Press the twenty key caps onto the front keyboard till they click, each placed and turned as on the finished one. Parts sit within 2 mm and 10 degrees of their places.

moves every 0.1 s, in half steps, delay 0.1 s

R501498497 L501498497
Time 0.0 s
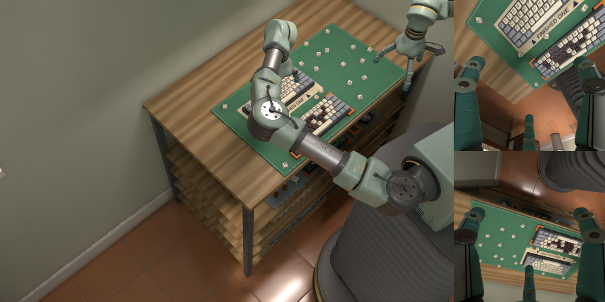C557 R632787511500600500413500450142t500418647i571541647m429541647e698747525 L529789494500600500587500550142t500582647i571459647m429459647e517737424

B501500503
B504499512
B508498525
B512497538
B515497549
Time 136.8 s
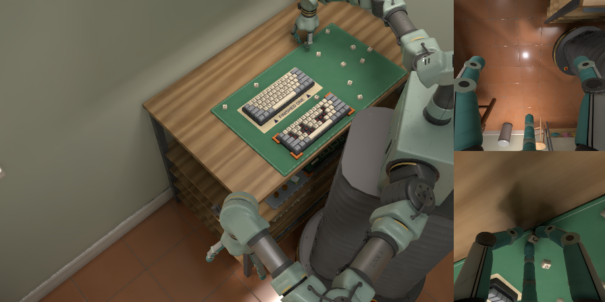C557 R569845605500600500596500472022t500482646i517510647m483510646e626766569 L497789357500600500534500594142t500582647i571459647m429459647e544744306

Rt500505500i495497500m504498500
Rt500506500i495497500m505497500
Rt500506500i494497500m505497500
Rt500505500i498499499m501500500
R500498496t500506499m500501499
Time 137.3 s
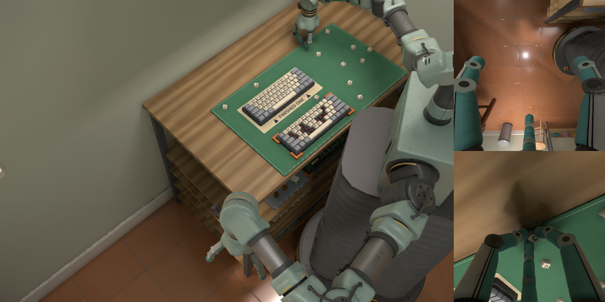C557 R569844605500600500596500472012t500490647i515509648m486507648e626766569 L497789357500600500534500594142t500582647i571459647m429459647e544744306

R500478496500498500500t500506500
R501452490500494500500t500502498i492495497m508496497
R504430475500482500500t500503497i489494495m511494495
R505428449500466500500
R504448419500444500500
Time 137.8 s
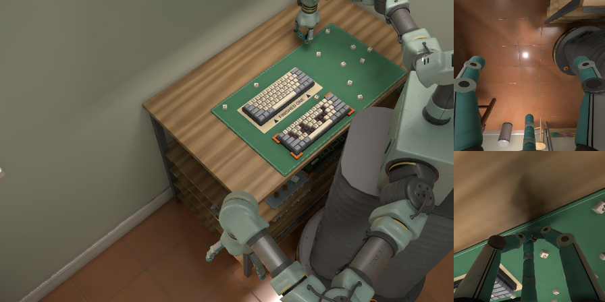C557 R568835601500600500598500481000t500495645i509505645m491504645e630762570 L497789357500600500534500594142t500582647i571459647m429459647e544744306

R505474393500426500500m505498498
R505492377500414500500t500499502i500500502m500500502
R505498370498408501500t500501502i499499502m501499502
R505498370498406501500i498499501m503499501
R504496368497406499500i495498500m505497500
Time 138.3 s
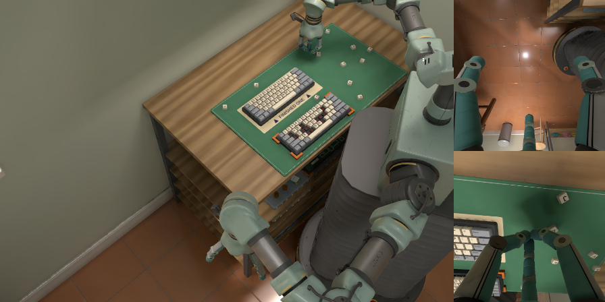C557 R569832576500600501591500542001t500494647i509505647m491505648e639760570 L497789357500600500534500594142t500582647i571459647m429459647e544744306

R504496368499408498500i497499499m503499499
R504498396499428498500t500505497i494497496m507496496e485494502
R504498440498458501500t500505497i494496496e489492502
hold
Rt500505498
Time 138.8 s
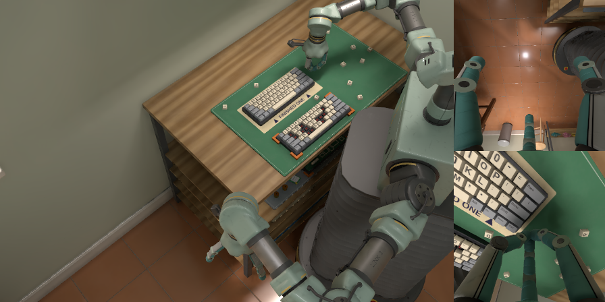C557 R570832556500600500562500579000t500495647i508505647m493504647e638759570 L497789357500600500534500594142t500582647i571459647m429459647e544744306

hold
R503496501500500500500
R504478502500498500500t500498499i499500499m501500498
R509458508500494500500t500487500i508505500m491505499
R524442525500488500500t500483499i515509500m485509500
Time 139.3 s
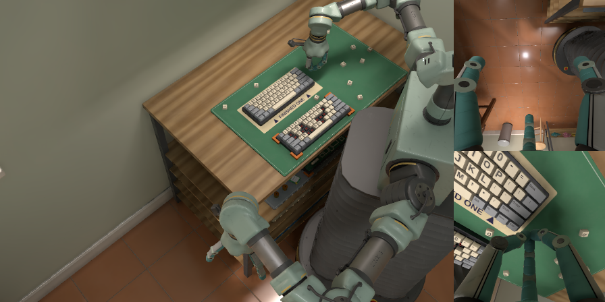C557 R570829557500600500561500579003t500491646i509505646m491505646e639758570 L497789357500600500534500594142t500582647i571459647m429459647e544744306

R538438541500480500500t500481500i515509500m485509500
R533454536500482500500i510506500
R519476521t500494500i505502500m496502500
R507492505
hold
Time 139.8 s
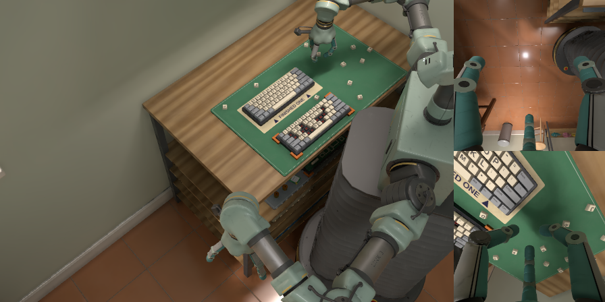C557 R575821563500600500553500585038t500473646i523513647m477514647e645756570 L497789357500600500534500594142t500582647i571459647m429459647e544744306

hold
R501498502
R501498506500504500500
R499498519500516500500
R495498535500532500500
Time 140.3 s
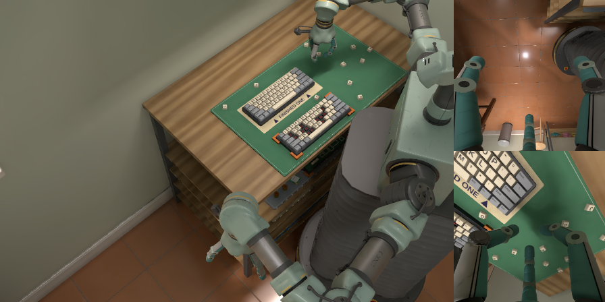C557 R575821564500600500555500583038t500473646i524513647m477513647e645756570 L497789357500600500534500594142t500582647i571459647m429459647e544744306

R491498561500552500500
R486498580500568500500
R486498591500580500500
R485502597500584500500
R485522597502584499500
